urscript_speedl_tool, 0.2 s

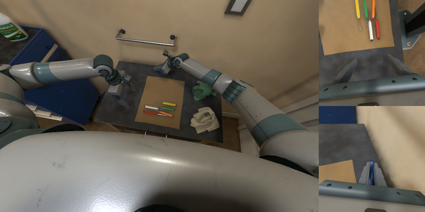R -22 684 621, -58 69 42, 55 -5 84, 14. L -174 623 336, 20 98 -4, -17 0 -99, 110. Base. Camera 1471, 0 91 41, 100 0 0

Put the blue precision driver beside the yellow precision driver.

speedl(in_tool([0.006, -0.087, -0.121, 0.08, 0.00, -0.08]), a=5) # right
rq_move(237) # right
speedl(in_tool([0.000, 0.000, 0.000, 0.00, 0.00, 0.00]), a=5) # left
rq_move(37) # left
set_base([0.000, 0.000, 0.00])
